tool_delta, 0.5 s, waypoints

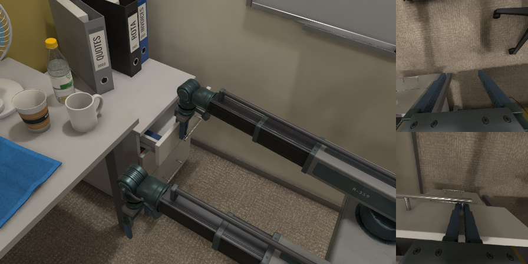R 9 958 905, -5 100 4, -49 1 -87, 9. L -119 958 509, 0 100 1, -51 1 -86, 80. Camera 1476, 5 72 69, 100 -7 0

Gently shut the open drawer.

R441501504500499500491 L500500501
